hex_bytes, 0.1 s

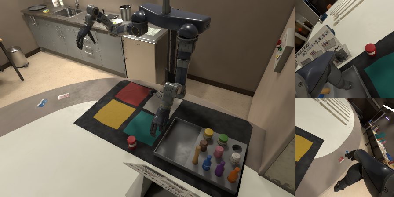R -467 600 1272, 0 100 0, -69 0 -72, 96, tips 15 -12 123, 21 106 124, 4 106 125, -13 107 122, -28 104 102. L 23 816 649, 0 100 1, 52 0 86, 80, tips 15 1 124, 24 -94 125, 6 -95 125, -10 -41 66, -22 -40 59. Base. Camera 989, -3 67 74, 100 4 0

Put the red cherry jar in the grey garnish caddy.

7FC8008018008008000008008008008008008008008008008008008008008008008EE76F7FF80D7FF84028D800800800800800800800800800800800800800800800800800800
